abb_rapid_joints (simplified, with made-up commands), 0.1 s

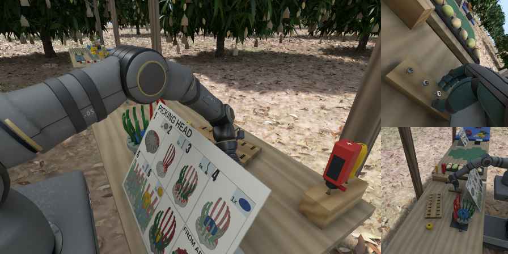R joints -17 68 1 61 -32 76 130, 535 54 41, -8 1 -100, -15 -99 0, 26, tips 12 20 105, 20 58 106, 6 59 105. Torso joints 590. Base. Camera 210 -277 479, 43 78 -46, 87 -49 0
MoveAbsJ [-17.1,68.1,0.8,60.7,-32.4,76.0,129.6], v10, fine, tool0;
g_MoveTo 25.6;
Set_thumb [12.1,20.3,104.7];
Set_index [20.1,58.4,105.7];
Set_middle [5.6,58.7,105.3];
Set_torso [590.0];
Set_base [0.0,0.0,0.0];

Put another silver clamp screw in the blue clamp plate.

MoveAbsJ [-17.1,68.3,0.8,60.3,-32.4,76.0,129.5], v20, fine, tool0;
g_MoveTo 20.8;
Set_thumb [13.1,24.3,104.7];
Set_index [20.1,54.4,105.7];
Set_middle [5.6,55.8,105.3];
Set_base [0.0,0.2,0.0];
